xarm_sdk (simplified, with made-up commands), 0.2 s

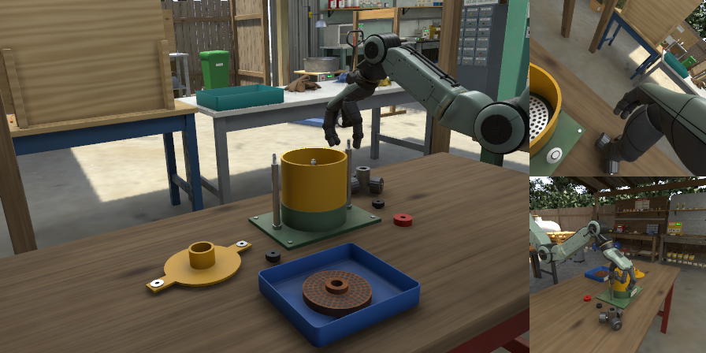R 773 -173 163, -9 1 -100, 95 -29 -9, 63, tips 20 16 149, 30 97 150, 8 99 150, -14 49 79. Camera 217 865 459, 60 -74 -32, -79 -62 -4
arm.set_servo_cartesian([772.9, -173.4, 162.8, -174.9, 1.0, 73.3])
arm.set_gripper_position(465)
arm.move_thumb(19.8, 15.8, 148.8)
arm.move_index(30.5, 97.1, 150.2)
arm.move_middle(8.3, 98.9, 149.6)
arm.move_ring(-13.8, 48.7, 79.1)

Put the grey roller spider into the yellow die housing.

arm.set_servo_cartesian([761.0, -208.3, 135.4, -177.6, 0.4, 73.2])
arm.set_gripper_position(435)
arm.move_thumb(19.8, 16.7, 148.7)
arm.move_index(30.5, 96.8, 150.2)
arm.move_middle(8.3, 96.5, 149.6)
arm.move_ring(-12.8, 48.7, 79.6)
